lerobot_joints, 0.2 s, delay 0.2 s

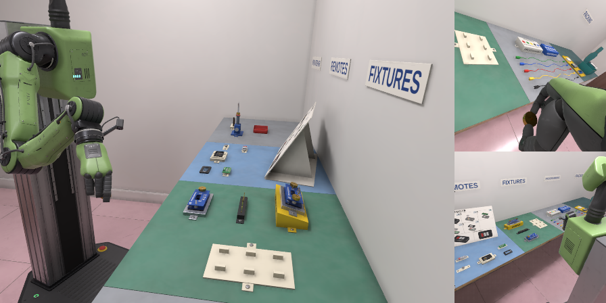R joints 19 22 111 -100 35, 530 -318 125, 0 0 -100, 80 -60 0, 10, tips 18 28 107, 18 63 108, 7 44 66, -10 41 59. Torso joints 710. Base. Camera 1063 -796 475, -38 87 -31, 91 42 4
{"j1.pos": 19.2, "j2.pos": 21.5, "j3.pos": 111.2, "j4.pos": -100.2, "j5.pos": 35.0, "grip.pos": 11, "thumb_x.pos": 18.0, "thumb_y.pos": 28.4, "thumb_z.pos": 107.2, "index_x.pos": 17.9, "index_y.pos": 63.4, "index_z.pos": 107.8, "middle_x.pos": 6.6, "middle_y.pos": 43.6, "middle_z.pos": 66.5, "ring_x.pos": -10.0, "ring_y.pos": 41.4, "ring_z.pos": 58.6, "t1.pos": 710.3, "forward.pos": 0.0, "left.pos": 0.0, "turn_left.pos": 0.0}

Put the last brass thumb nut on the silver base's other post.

{"j1.pos": 19.1, "j2.pos": 21.5, "j3.pos": 111.4, "j4.pos": -100.3, "j5.pos": 35.1, "grip.pos": 7, "thumb_x.pos": 18.5, "thumb_y.pos": 29.8, "thumb_z.pos": 106.4, "index_x.pos": 18.6, "index_y.pos": 59.4, "index_z.pos": 106.0, "middle_x.pos": 6.5, "middle_y.pos": 43.6, "middle_z.pos": 66.4, "ring_x.pos": -10.0, "ring_y.pos": 41.4, "ring_z.pos": 58.5, "t1.pos": 710.3, "forward.pos": 23.9, "left.pos": 2.5, "turn_left.pos": 12.3}
